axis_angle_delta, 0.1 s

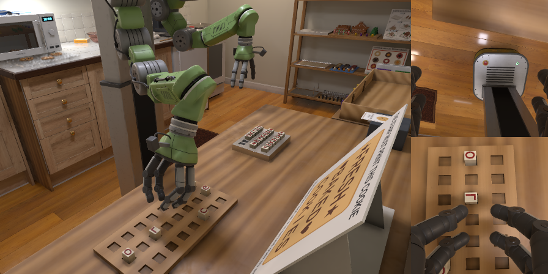R 451 -577 75, -9 -46 -89, -99 17 1, 25, tips 18 -20 147, 18 21 147, -18 20 146, -18 -21 147. L 344 181 127, 0 0 -100, 0 -100 0, 126, tips 18 74 147, 18 -74 147, -18 -74 147, -18 74 147. Base. Camera 773 -978 486, -42 78 -46, 89 46 -2

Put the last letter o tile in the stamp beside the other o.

right position: -0.3 -5.5 0.1; rotation: -0.82 -0.52 0.25 0.6; gripper: 2.4; thumb: 0.0 0.0 0.0; index: 0.0 0.0 0.0; middle: 0.0 0.0 0.0; ring: 0.0 -0.1 0.0
left position: 0.0 0.0 0.0; rotation: 0.90 -0.44 -0.02 0.1
base: 0.0 0.0 0.0
